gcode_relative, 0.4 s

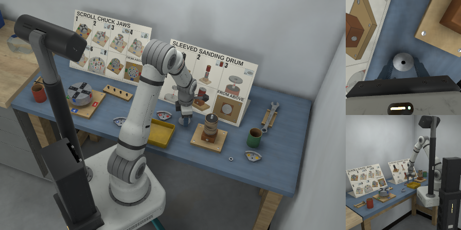R 456 199 878, 0 0 -100, -45 -89 0, 53. Base. Camera -233 -716 2203, 37 55 -75, 84 -55 1

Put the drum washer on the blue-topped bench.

G91 G1 X0.3 Y0.1 Z-6.2 A0.0 B0.0 C0.0 S43.1
